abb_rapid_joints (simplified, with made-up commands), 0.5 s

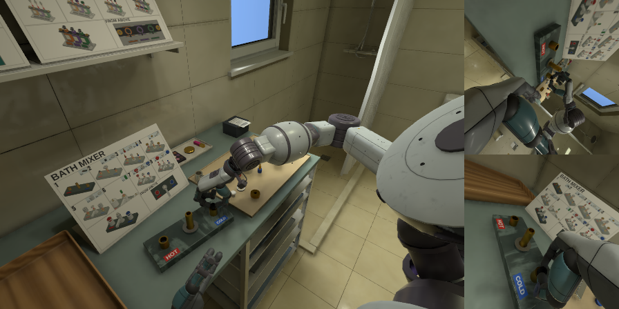R joints 119 43 -82 119 61 -68 46, 701 -13 868, 0 0 -100, 83 55 0, 5, tips 24 38 133, 27 74 136, 9 54 86. L joints 26 28 21 137 108 -71 114, 503 179 972, 7 -85 52, -45 44 78, 119, tips 21 14 152, 30 -130 154, 6 -130 154. Torso joints 288. Base. Camera 236 388 1504, 56 -61 -56, -75 -67 -1
T_ROB_R: MoveAbsJ [118.6,42.9,-82.2,118.7,61.2,-67.9,45.8], v10, fine, tool0;
T_ROB_R: g_MoveTo 5.5;
T_ROB_R: Set_thumb [24.3,38.0,133.0];
T_ROB_R: Set_index [26.6,73.8,135.9];
T_ROB_R: Set_middle [8.6,54.0,86.0];
T_ROB_L: MoveAbsJ [26.2,27.8,20.9,136.7,108.4,-70.7,113.9], v10, fine, tool0;
T_ROB_L: g_MoveTo 119.0;
T_ROB_L: Set_thumb [21.4,13.6,151.9];
T_ROB_L: Set_index [29.9,-129.6,153.6];
T_ROB_L: Set_middle [5.8,-130.1,154.5];
Set_torso [288.4];
Set_base [0.0,0.0,0.0];

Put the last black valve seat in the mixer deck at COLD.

T_ROB_R: MoveAbsJ [118.1,42.9,-82.4,118.6,60.6,-67.6,45.9], v20, fine, tool0;
T_ROB_R: g_MoveTo 2.2;
T_ROB_R: Set_thumb [24.0,41.0,132.6];
T_ROB_R: Set_index [26.7,71.7,135.0];
T_ROB_R: Set_middle [8.5,54.1,86.2];
T_ROB_L: Set_thumb [21.4,13.5,151.9];
Set_base [0.1,-0.2,0.0];
